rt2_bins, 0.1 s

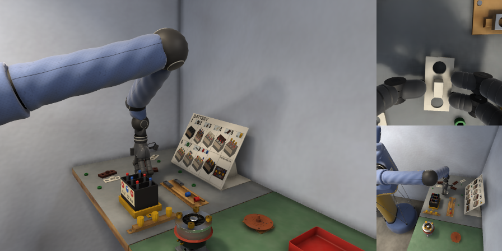R 747 -125 23, 0 0 -100, -37 -93 0, 29, tips 0 -28 158, 15 24 160, -15 24 160. Base. Camera -54 -1042 558, 76 61 -23, 63 -78 1

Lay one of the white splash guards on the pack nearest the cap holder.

0 127 126 131 128 128 128 231 128 128 128 128 128 128 128 128 128 128 128 128
